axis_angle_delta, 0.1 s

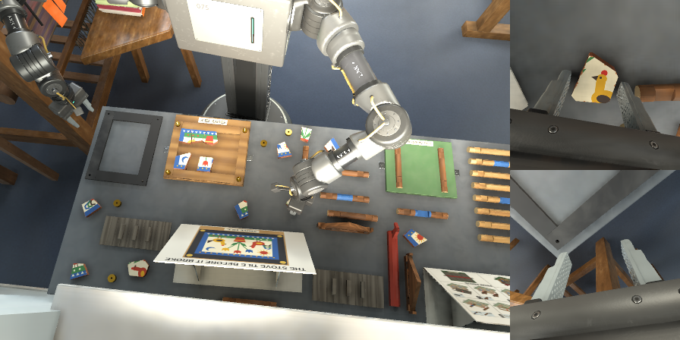R 385 -473 122, 0 0 -100, 94 -34 0, 64. L 503 316 21, 0 0 -100, -98 20 0, 60. Base. Camera 840 232 1179, -34 -7 -94, -21 98 1

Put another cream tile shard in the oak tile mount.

right position: 0.0 0.0 0.0; rotation: 0.46 0.35 0.82 0.2
left position: -0.1 0.0 0.0; gripper: 3.8
base: 0.0 0.0 0.0
